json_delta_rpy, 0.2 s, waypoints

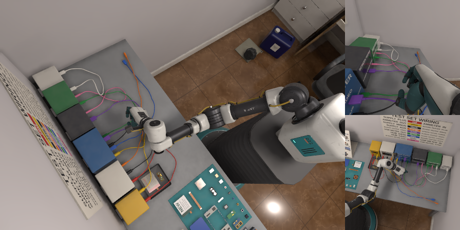R 543 -526 122, 38 -18 -91, -42 -91 1, 9, tips 17 30 106, 18 64 108, 6 44 74, -10 40 66, -21 39 59. Base. Camera 688 -289 1118, -32 -13 -94, -78 59 18

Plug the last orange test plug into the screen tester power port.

{"arm": {"position": {"x": 0.2, "y": -5.6, "z": -3.3}, "rotation": {"roll": 0.2, "pitch": 0.1, "yaw": 0.5}, "grip": 0.09, "thumb": {"thumb_x": 0.0, "thumb_y": 1.1, "thumb_z": 0.3}, "index": {"index_x": -0.1, "index_y": 0.1, "index_z": -0.1}, "middle": {"middle_x": -0.2, "middle_y": 0.3, "middle_z": -0.4}, "ring": {"ring_x": 0.0, "ring_y": 0.1, "ring_z": -0.4}, "little": {"little_x": 0.1, "little_y": 0.1, "little_z": -0.3}}, "base": {"forward": 4.6, "left": -69.9, "turn_left": 1.5}}
